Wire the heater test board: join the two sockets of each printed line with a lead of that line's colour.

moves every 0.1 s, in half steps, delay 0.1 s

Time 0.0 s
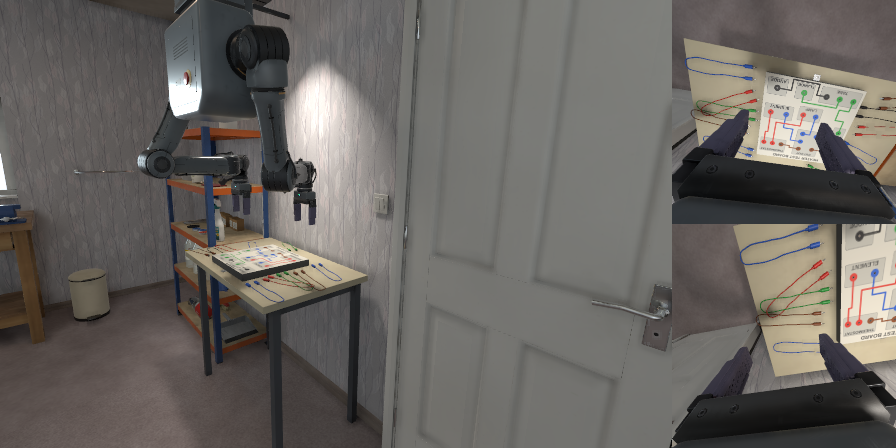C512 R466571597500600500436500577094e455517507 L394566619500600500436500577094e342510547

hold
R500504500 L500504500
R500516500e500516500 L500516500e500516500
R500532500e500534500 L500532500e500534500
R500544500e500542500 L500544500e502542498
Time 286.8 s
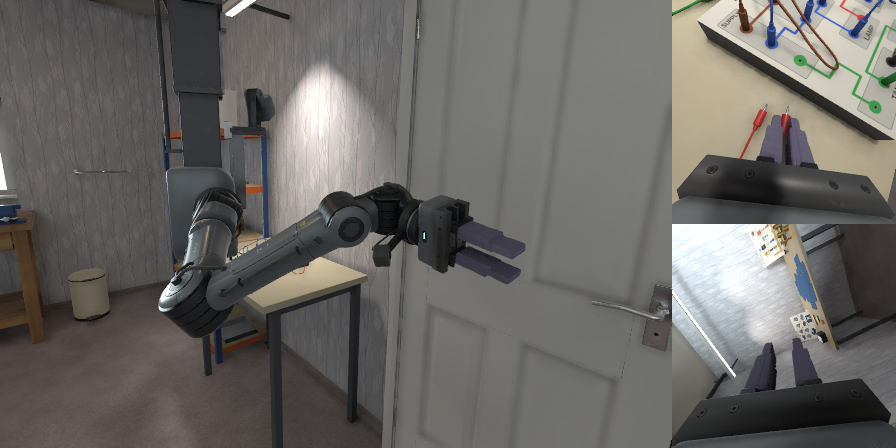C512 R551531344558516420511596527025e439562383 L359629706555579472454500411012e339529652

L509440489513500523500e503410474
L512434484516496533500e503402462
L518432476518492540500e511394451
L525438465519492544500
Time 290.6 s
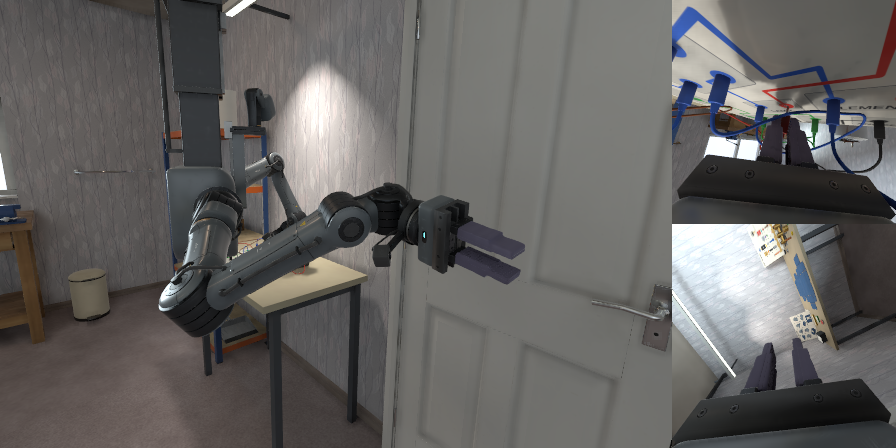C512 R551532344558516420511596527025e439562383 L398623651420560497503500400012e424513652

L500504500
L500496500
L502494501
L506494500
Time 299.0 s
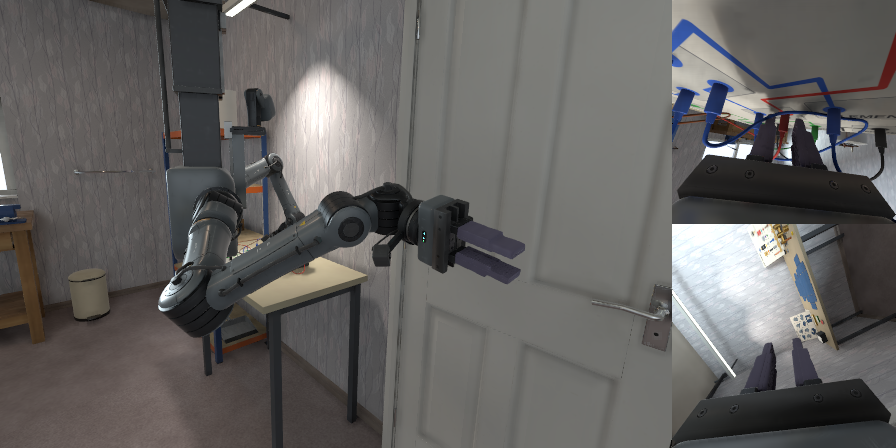C512 R551531344558516420511596527025e439562383 L398626651422563497504500400025e422514653

L525456501
L533428507501500498500
L529414514505498494500
L511418530511492486500
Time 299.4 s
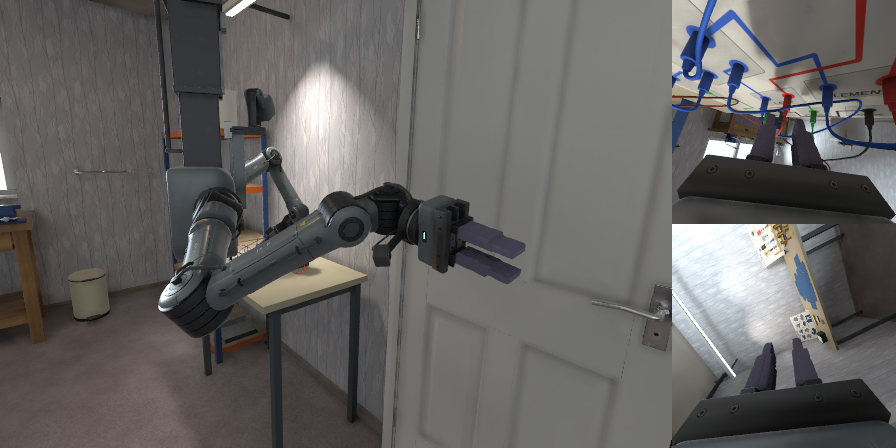C512 R551531344558516420511596527025e439562383 L404614652423564498504501400025e421507650

L490434551520486475500e412424491
L476458561526482469500e394436494
L474484562530480466500e386464502
L475502555530478466500
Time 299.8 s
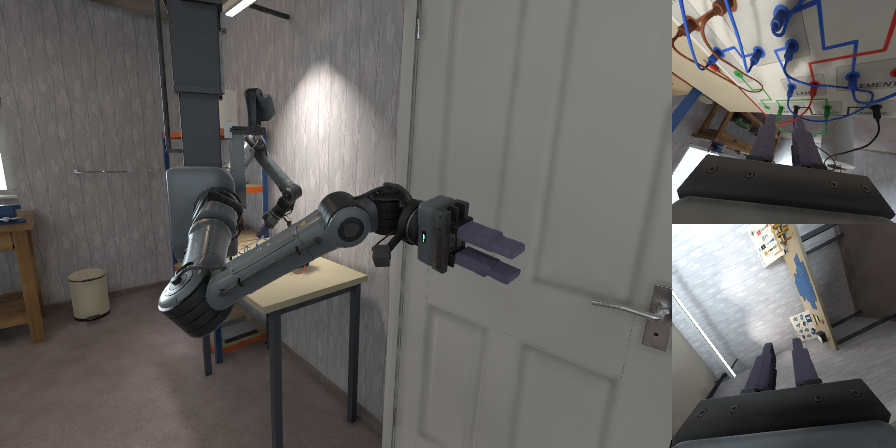C512 R551531344558516420511596527025e439562383 L402602662435576501514513402025e402491648

L477508550530476466500
L480510546528476467500
L481508543528476467500e399502490
L481504541528476467500e403502483
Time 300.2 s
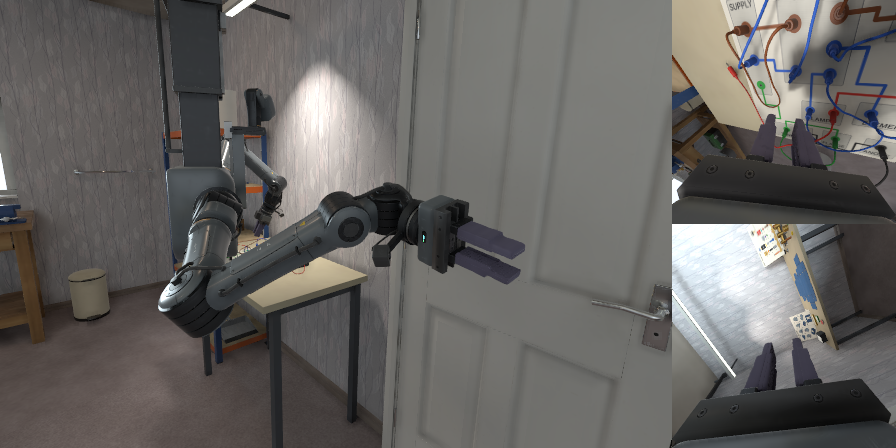C512 R551531344558516420511596527025e439562383 L396604674459591510540528413025e378489649

L480502537528474467500e415496473
L479500535528472467500
L479496533526472469500
L476494532526472469500
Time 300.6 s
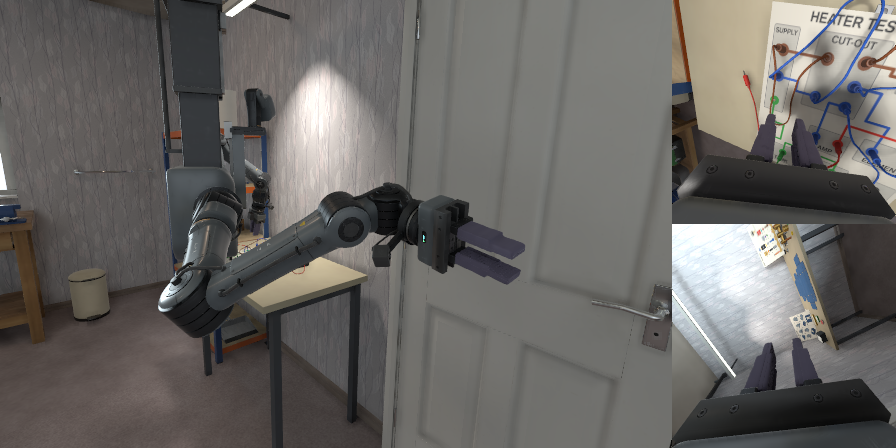C512 R551532344558516420511596527025e439562383 L393604682477595522562532428025e358489643

L474494531526470469500
L473496527524470470500
L469502524525470472500
L464514521525468472500
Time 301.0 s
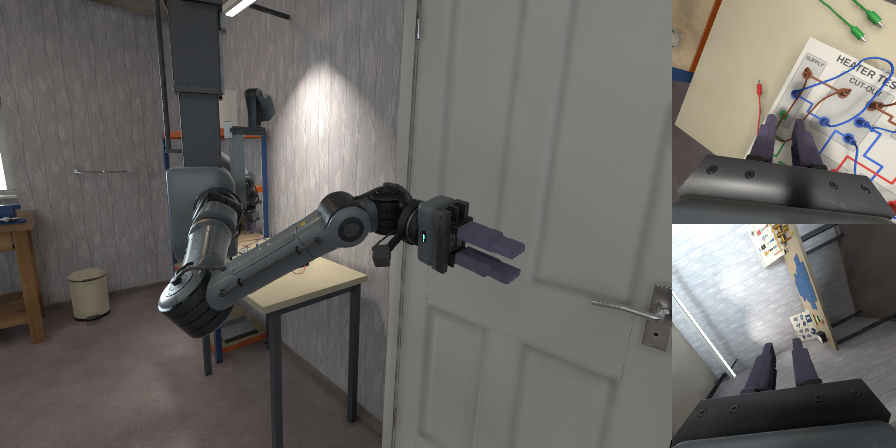C512 R551531344558516420511596527025e439562383 L386603689494592539585525454025e345488635

L461530518525466472500
L460540514524466474500
L459546510520468477500e476528503
L462542507517472480500e490520507
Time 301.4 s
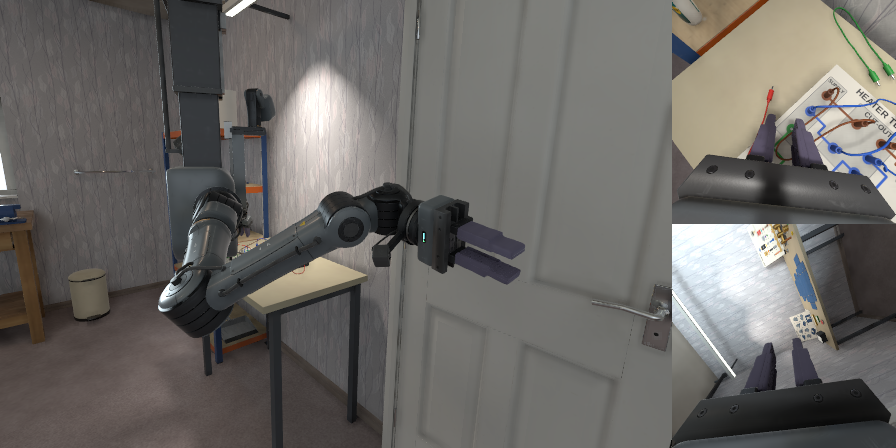C512 R551531344558516420511596527025e439562383 L377610693500584555598512482025e335493631

L470532503514478485500
L475522499511484488500
L479514498508486491500
L485506500505490494500
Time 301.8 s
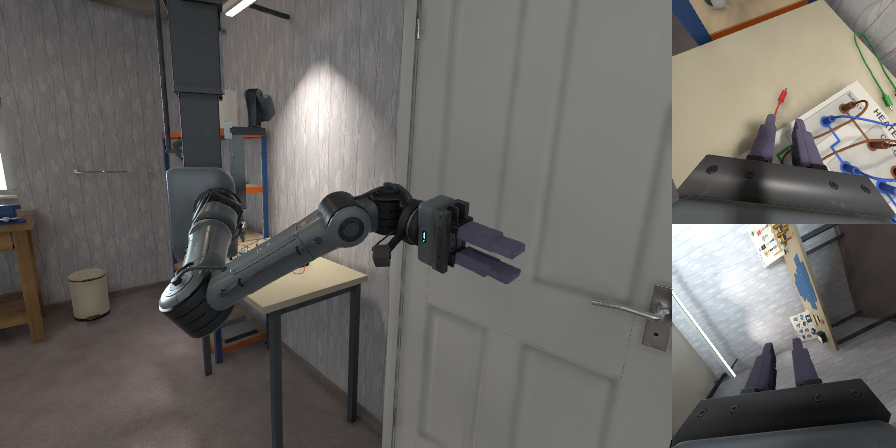C512 R551531344558516420511596527025e439562383 L370617693499578563600502499025e333497632

hold
L500500500
L500500500500500500500
hold
L500500500
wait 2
L502512529502504499500
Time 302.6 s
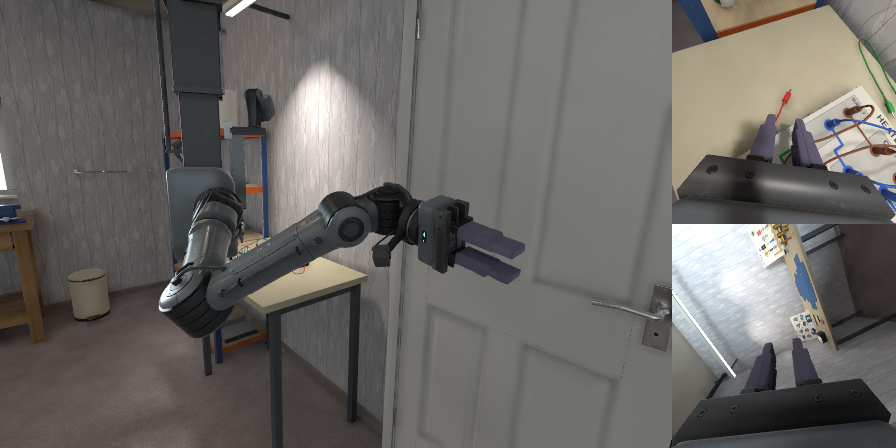C512 R551531344558516420511596527025e439562383 L369617693499577564600500502025e332498632

L502526558506510500500
L503534572510518499500
L501540575514526498500
L500544556516530497500
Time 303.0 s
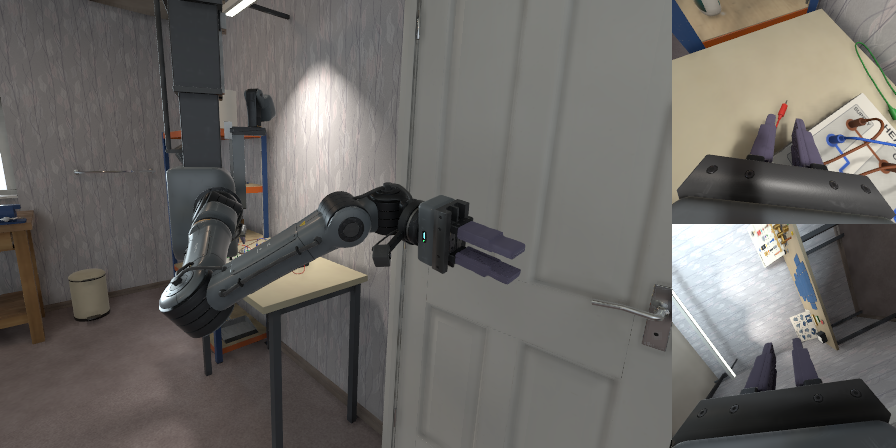C512 R551531344558516420511596527025e439562383 L370622704504574567600500494025e333503637

L501542533516530497500
L500536515512520499500
L500532506
L501526502500502500500
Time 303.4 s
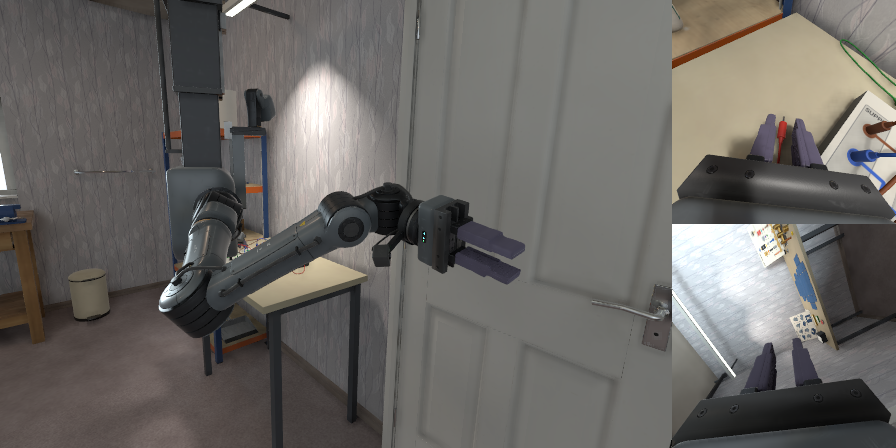C512 R551531344558516420511596527025e439562383 L370631713519566572597500475025e336513645

L500518500
L498510501
hold
hold
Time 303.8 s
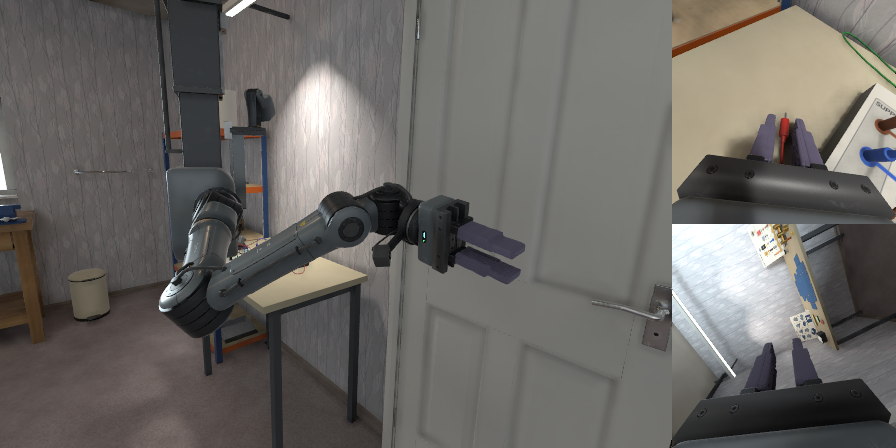C512 R551531344558516420511596527025e439562383 L370636713520566572597500474025e337516647

hold
hold
L500500500500500500475
hold
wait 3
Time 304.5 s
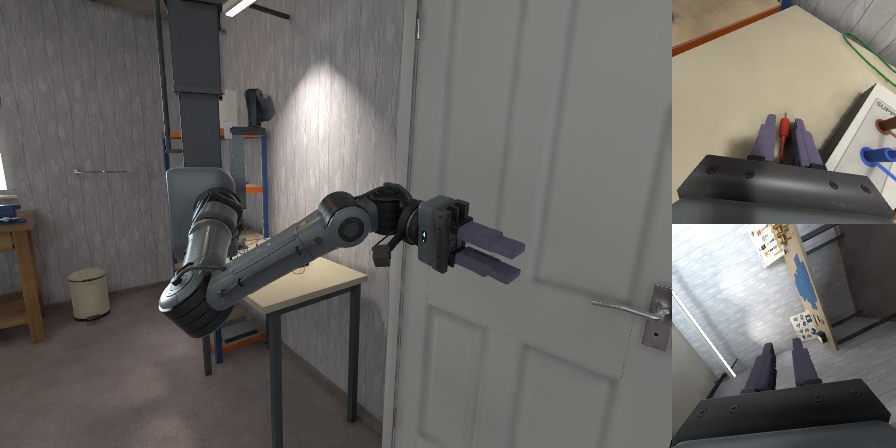C512 R551531344558516420511596527025e439562383 L370636713520566572597500474024e337516647

hold
hold
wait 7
L501482498
L503452495e479466471
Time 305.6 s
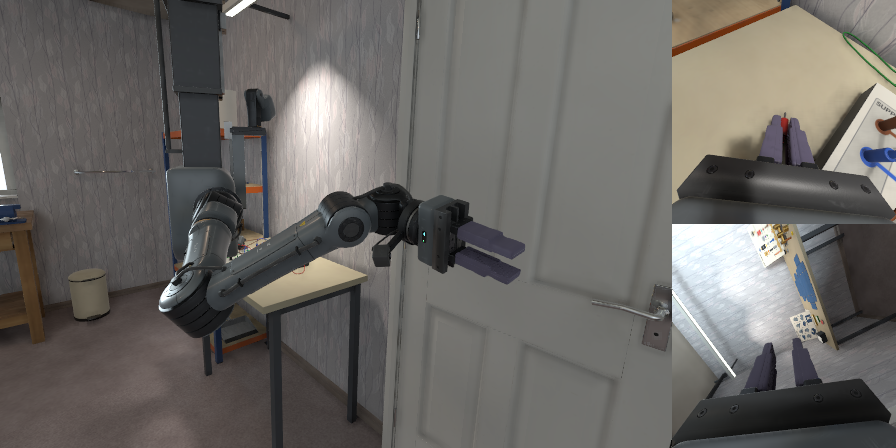C512 R551531344558516420511596527025e439562383 L370635713520566572597500474012e337516647

L503426495494500502500
L504410493484500503500
L509402489474502505500
L514400485465504510500
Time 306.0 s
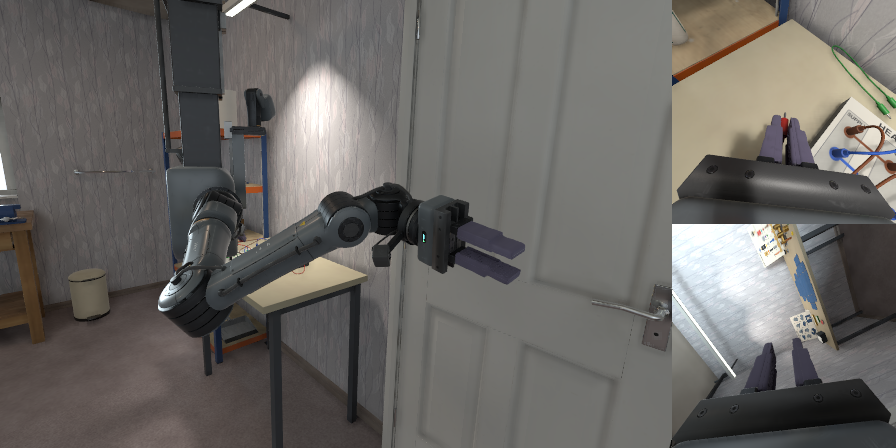C512 R551531344558516420511596527025e439562383 L371618711519572567597499474012e333504638

L525410480458504512500
L543424475452506514500
L562442469451508517500
L581460464453508516500
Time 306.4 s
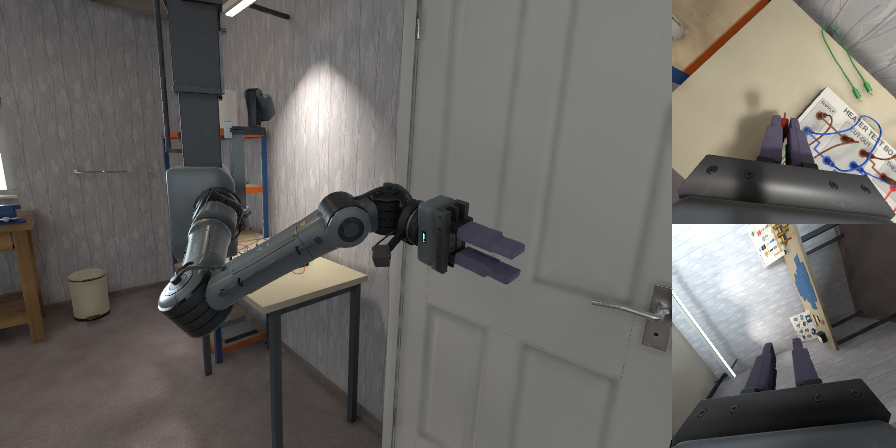C512 R551532344558516420511596527025e439562383 L376601707514589544595500470012e341486630

L592476458455508516500
L597488455456510515500
L597496455458510514500
L597498453461508516500
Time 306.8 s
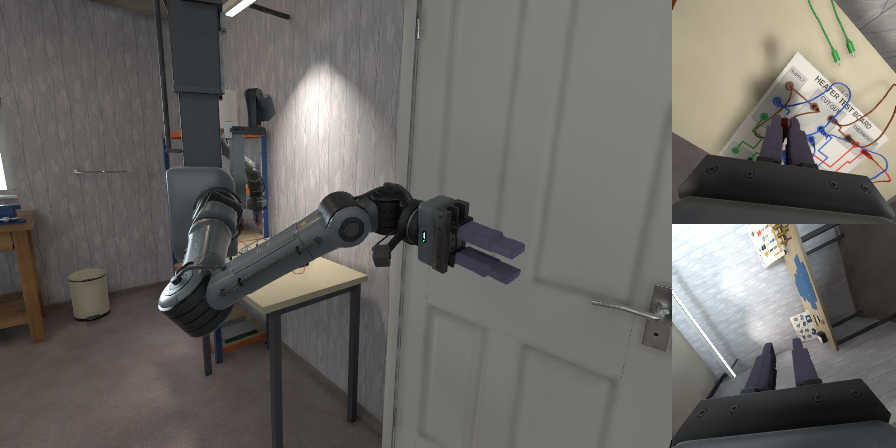C512 R551531344558516420511596527025e439562383 L398594697502600506593500463012e358482637

L596500451463508517500
L593502447465508515500
L590504444467508514500
L589506442469510515500
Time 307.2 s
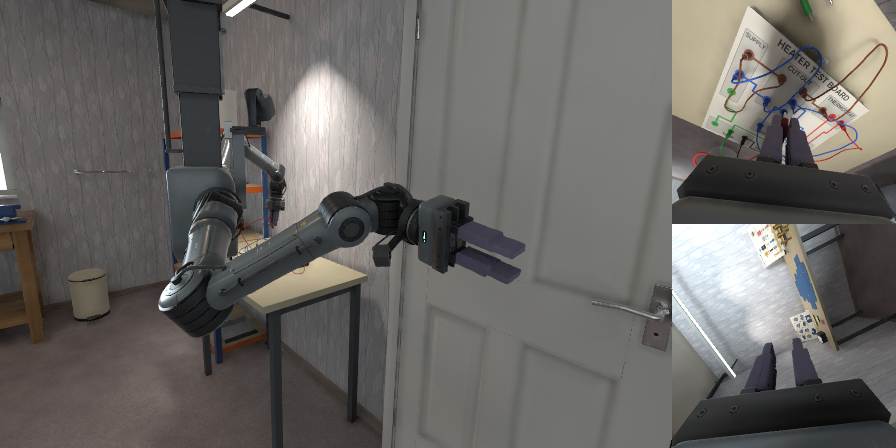C512 R551531344558516420511596527025e439562383 L419594686490597479590500457012e380486646

L589510440469510515500
L586512439469510515500
L578524439475510514500
L568542440486510508500
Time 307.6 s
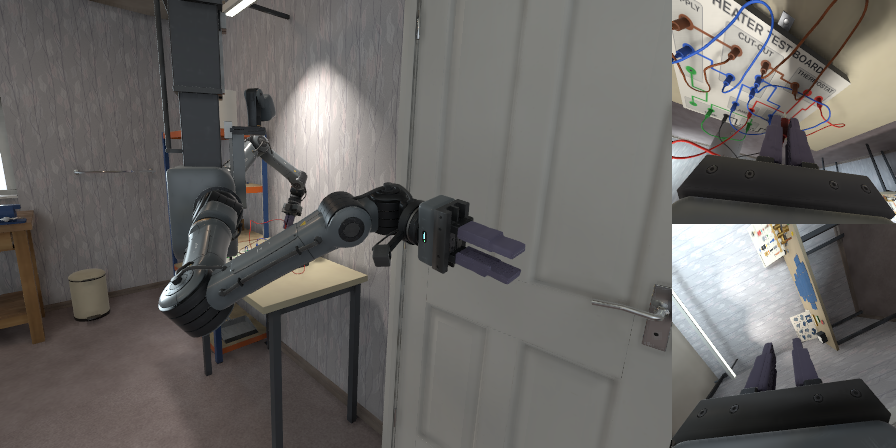C512 R551531344558516420511596527025e439562383 L437596674477589460587501451012e406492647

L547560453492508502500
L521578473
L502578487
L495562491
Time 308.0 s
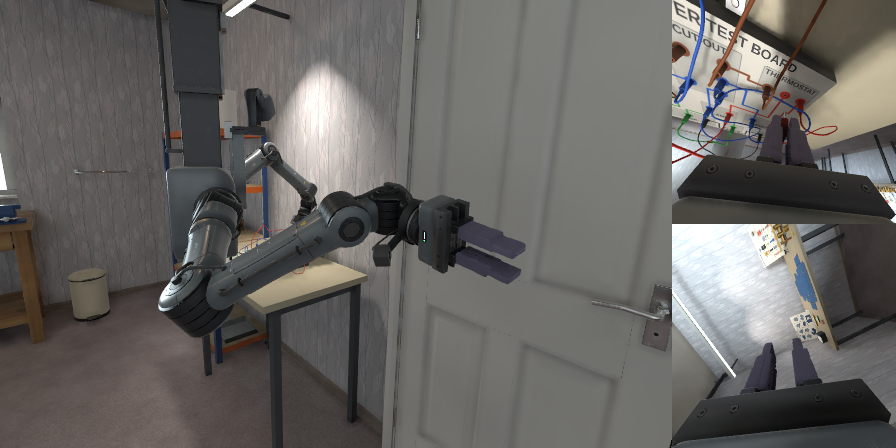C512 R551531344558516420511596527025e439562383 L447611663471584455584500446012e418501649

L496542493
L496526495
L497514497
L498506499
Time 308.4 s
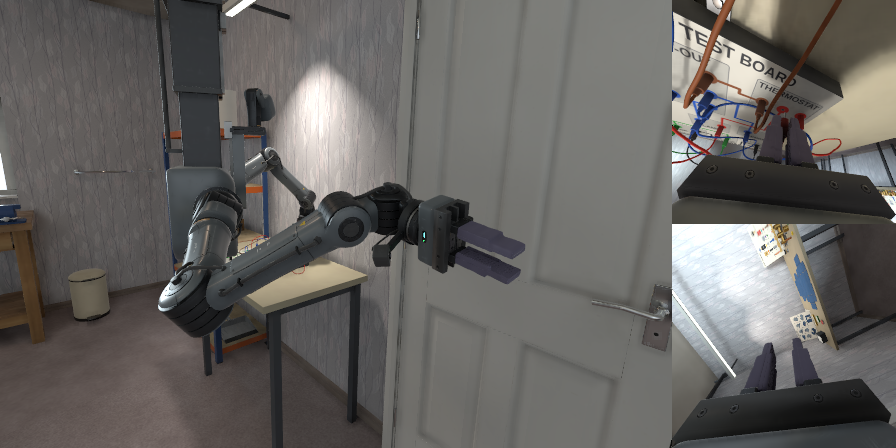C512 R551531344558516420511596527025e439562383 L446620662471585455584500446012e418507652

hold
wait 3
L498506501
L496514499
L498516499
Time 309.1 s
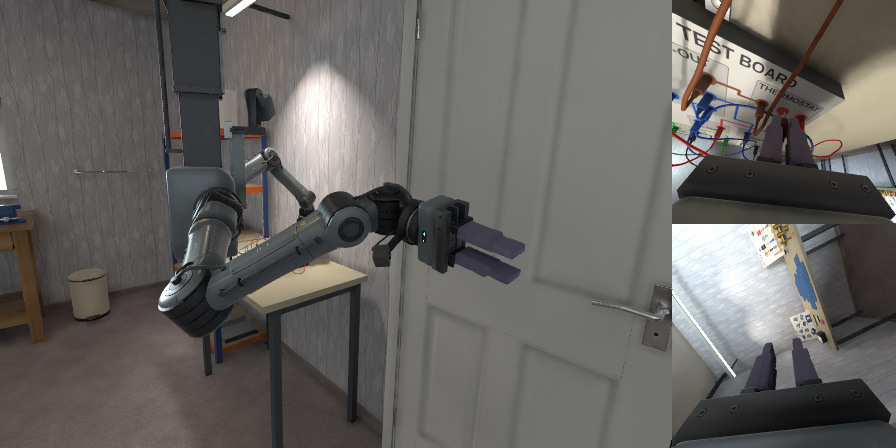C512 R551531344558516420511596527025e439562383 L446620662471585455584500446012e418508652

L500514500
L501508502
L500506500
L496504493
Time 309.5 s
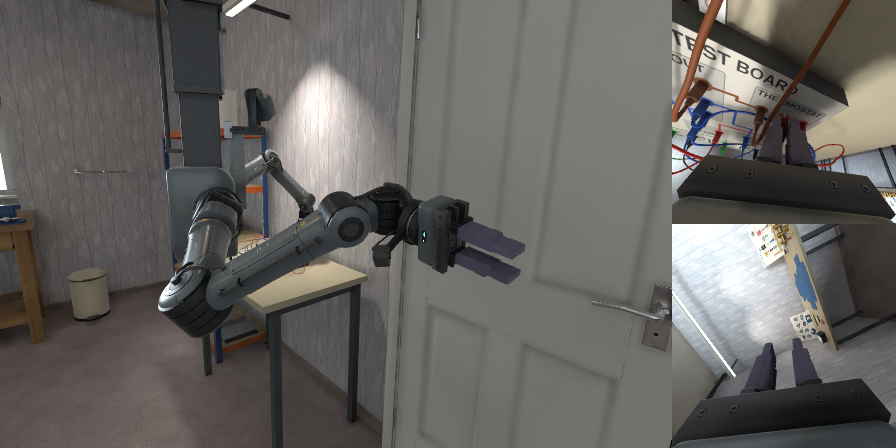C512 R551531344558516420511596527025e439562383 L446624661471585455584500446012e418510653

L490500486
L487500483
L489500484
hold
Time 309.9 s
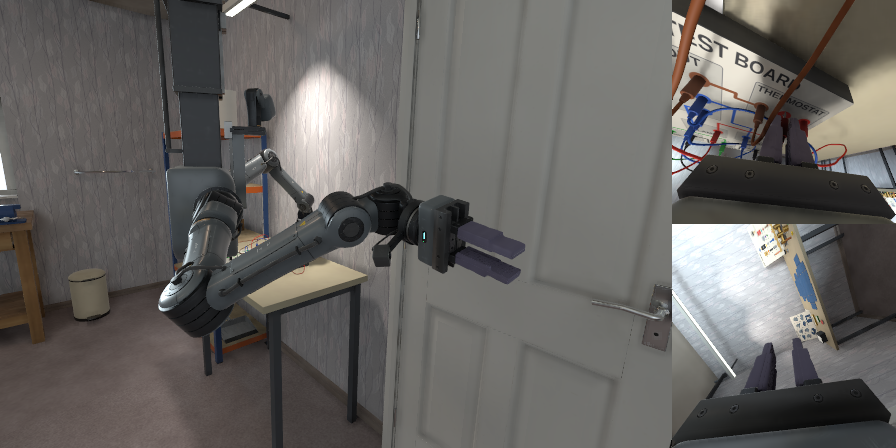C512 R551531344558516420511596527025e439562383 L444624659471585456584500446012e416509654

hold
L500502500
L500506500
L500510500
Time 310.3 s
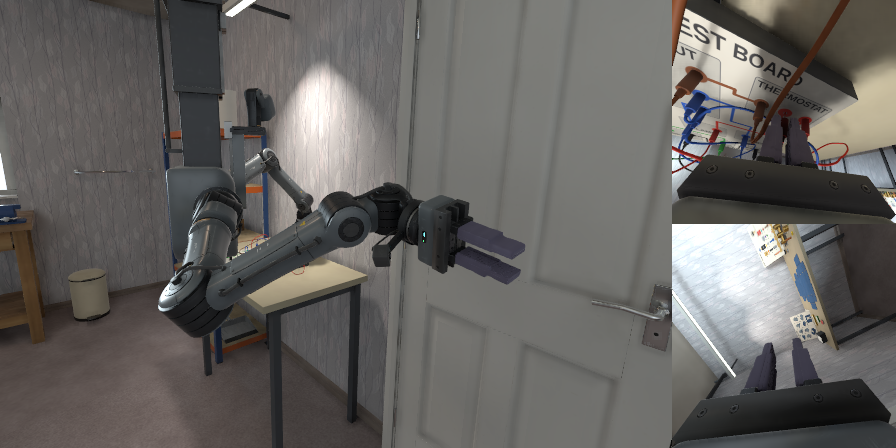C512 R551531344558516420511596527025e439562383 L443624658471585455584500446012e415509654

L500514500
hold
L501506502
hold
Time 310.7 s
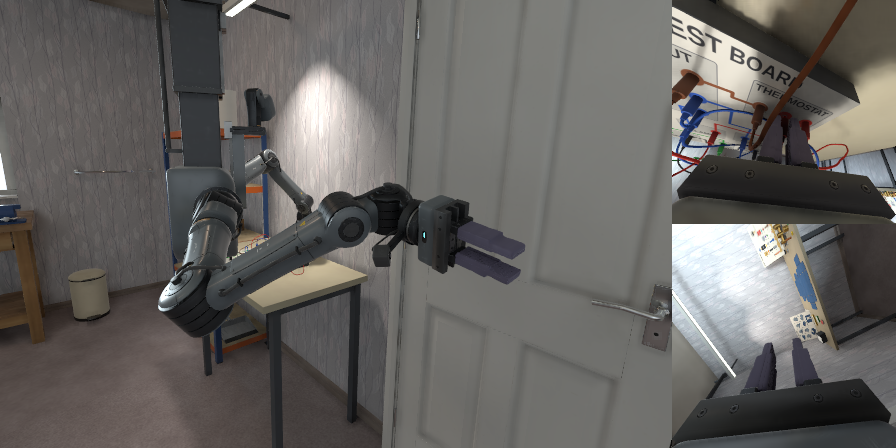C512 R551532344558516420511596527025e439562383 L443626658471584455584500446012e416510654

hold
hold
L498510501504500499500
L498516501
L496520501504500499500
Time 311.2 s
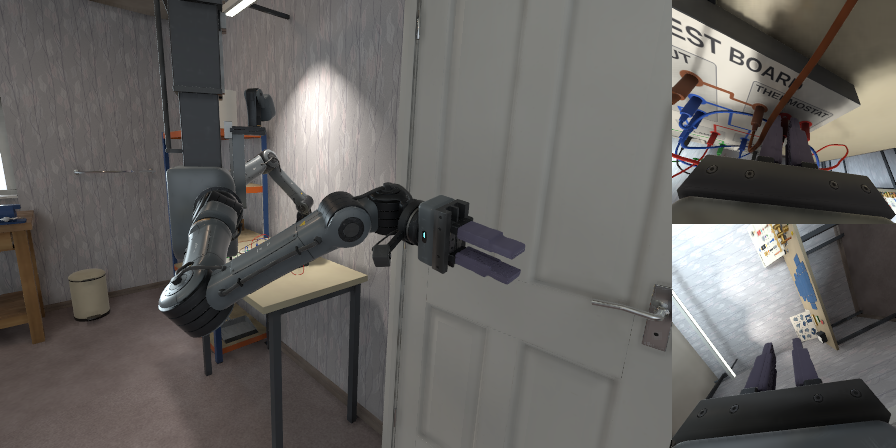C512 R551531344558516420511596527025e439562383 L443626658471585455584500446012e416510654

L496524499
L494524500
hold
hold
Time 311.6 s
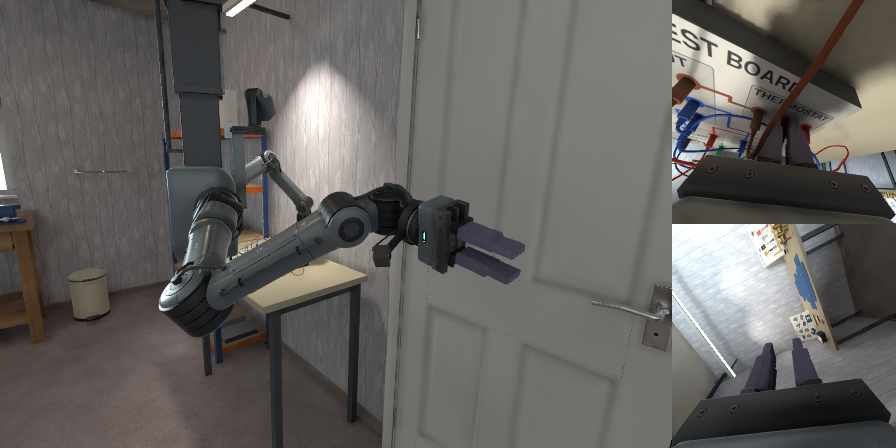C512 R551532344558516420511596527025e439562383 L443628658471585455584500446012e416511654

hold
hold
L493518498509500495500
L493518496513500494500
L494518500506500498500
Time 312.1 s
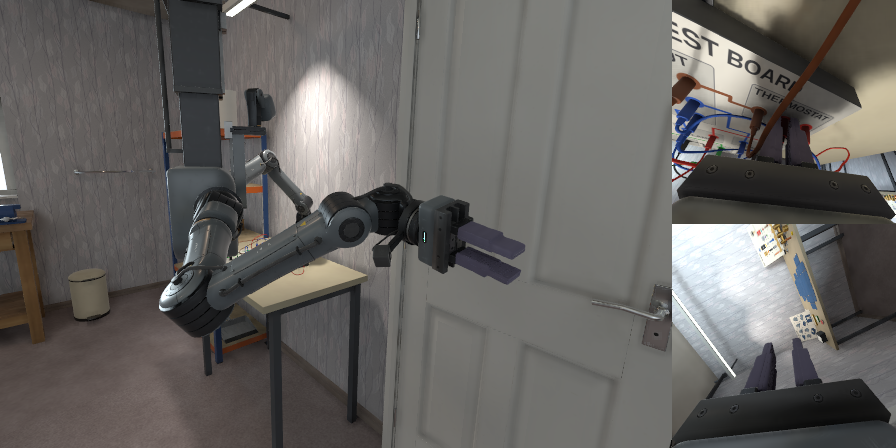C512 R551532344558516420511596527025e439562383 L443628658473586457584500446012e415511655

L494518502497500503500
L497518503492500507500
L497518505492500507500
L497518505502500501500
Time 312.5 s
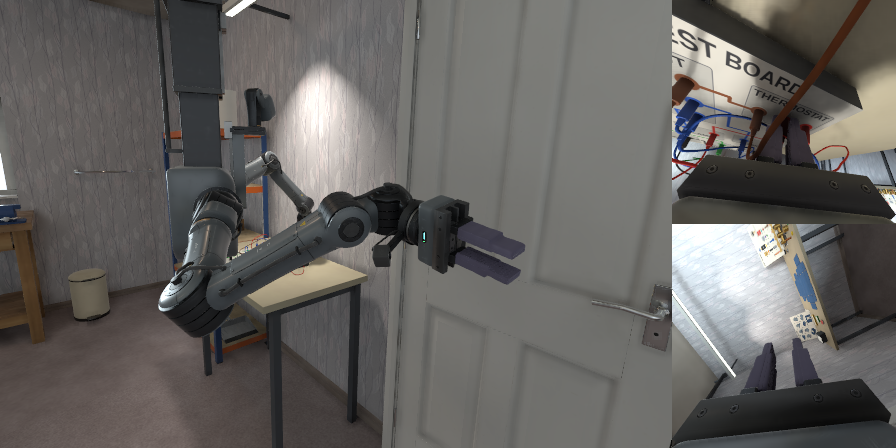C512 R551532344558516420511596527025e439562383 L443628658470583453584500446012e417512654

L496518501513502494500
L496516501512502492500
L496516501509500495500
hold
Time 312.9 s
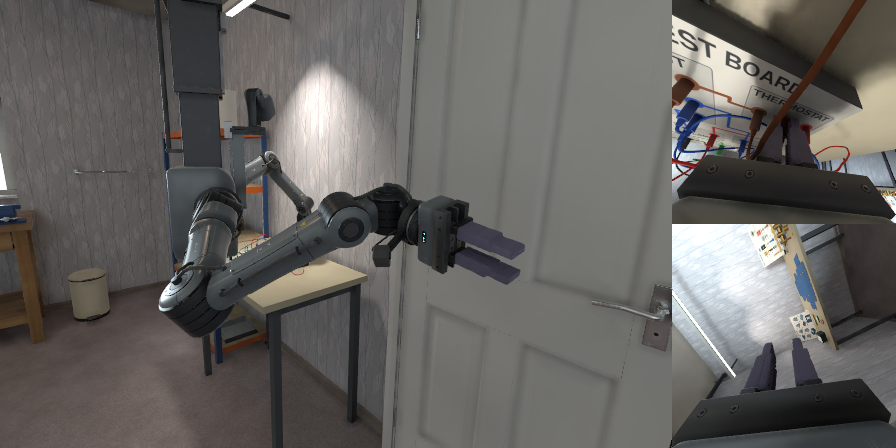C512 R551532344558516420511596527025e439562383 L443628658471584454584500446012e417512654

hold
hold
L498508501
L500500500
hold
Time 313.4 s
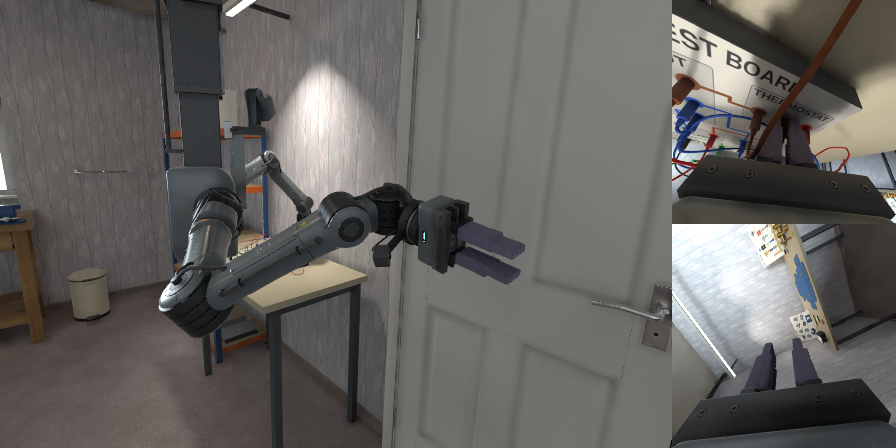C512 R551532344558516420511596527025e439562383 L443628658471585455584500446012e416511654

L500498500
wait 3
L502496499
hold
hold
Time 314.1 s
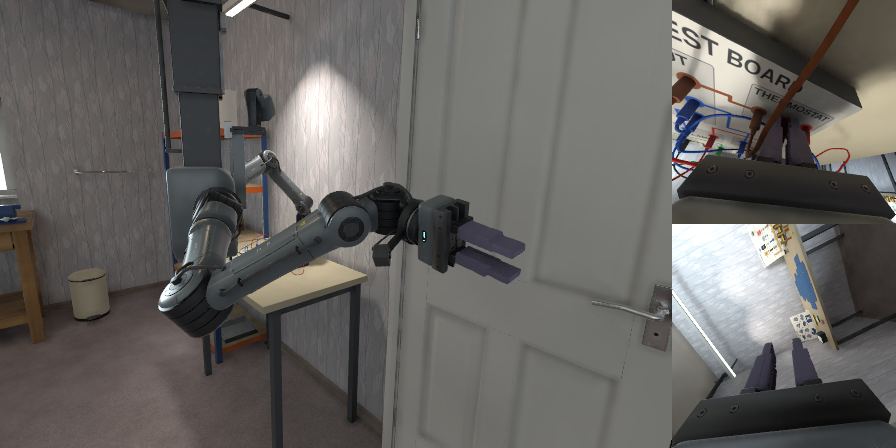C512 R551531344558516420511596527025e439562383 L443628658472586457584501446012e416511654

hold
L500496500498500501514
hold
hold
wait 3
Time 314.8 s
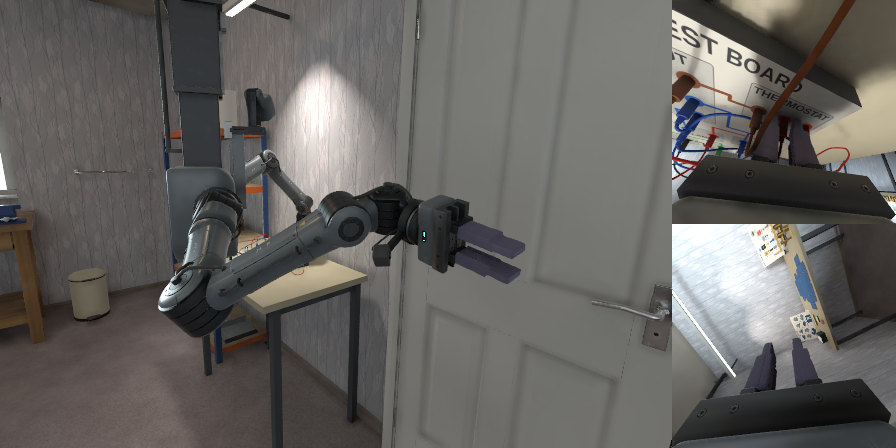C512 R551531344558516420511596527025e439562383 L443627657472585457584500446025e415510654

R487498485505504494500 L488484503500494506500
R467496460512514484500 L471454509500482513500
R449498440518520478500 L452432506498472521500
R435504428524524474500 L427426501496462530500
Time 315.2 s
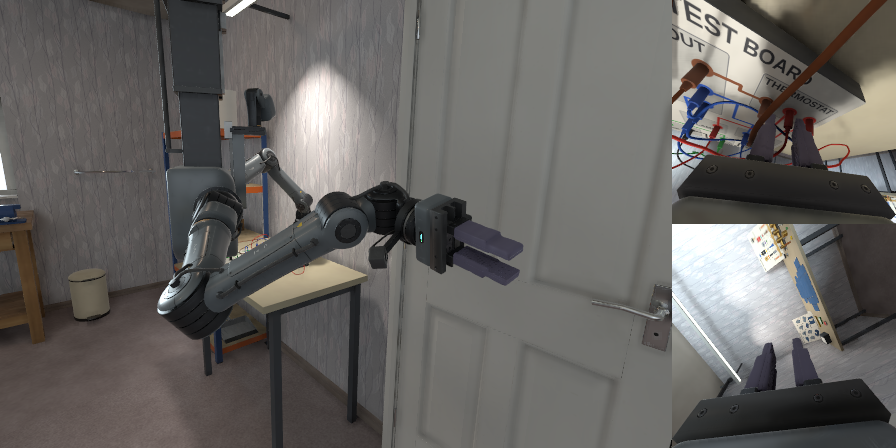C512 R548531340555516418518594530025e438564383 L441622658471584454587504451024e413508654

R423514425527528471500 L416430490496458535500
R423524429527528471500 L419444474494460537500
R426532432527528471500 L424454460492462538500
R425540437529528473500 L427458451490462536500
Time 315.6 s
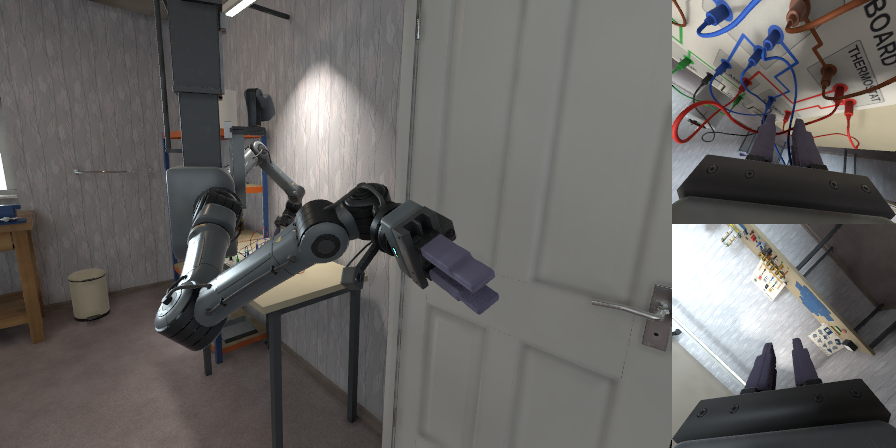C512 R532534324542523412544580541025e435571386 L424608656467575443594525479026e403501654

R423552444530528474500 L430462446488464537500
R427560451530528474500 L435468442486466537500
R429566456530528474500 L443470435484466538500
R433574465531526476500 L450472429482468539500e469498501
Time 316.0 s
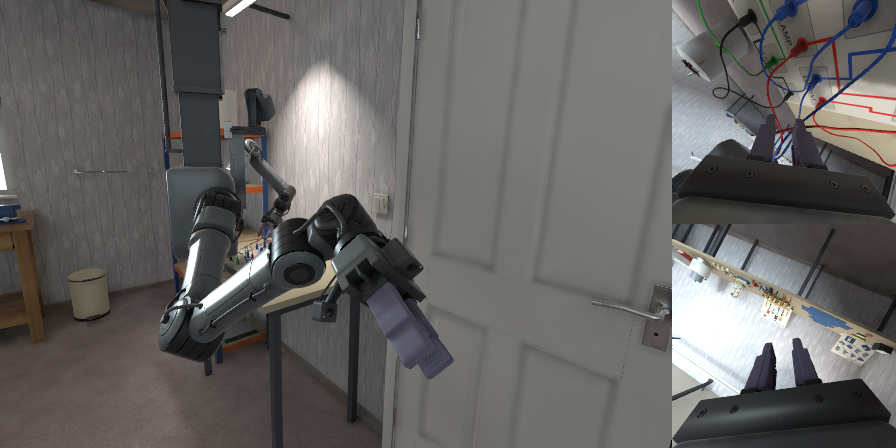C512 R517543312530534411565561546025e434580389 L411600646466562429588547500026e393499655

R436582473533524478500 L455470426480470539500e471498500
R442588482533524478500 L463466423478472540500e469502501
R449586490531522478500 L473460422474474539500e470504503
R457578496528520481500 L483452420471476538500e466508504
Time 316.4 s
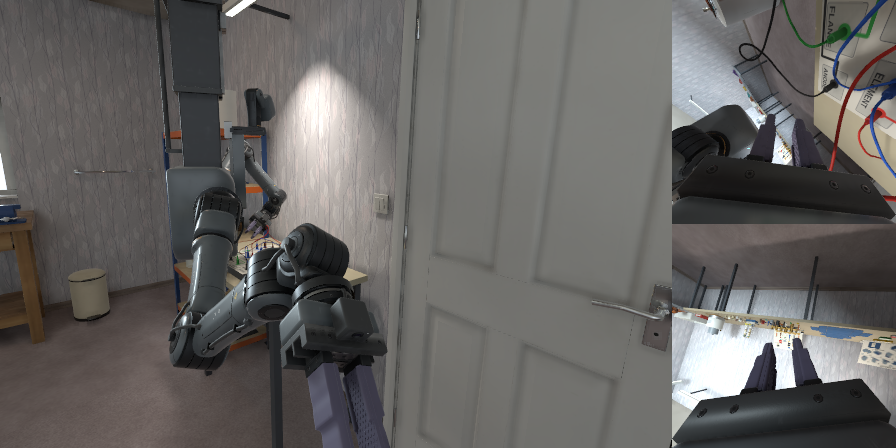C512 R501563304521553418585532542025e435589395 L399592627471539413566575512026e384499655

R473556500519514488500 L491442419467478535500e465506500
R489526499 L499432419462482532500e455514503
R498504499502502499500 L506432429461486524500e448528507
L513442446460488514500e448538509
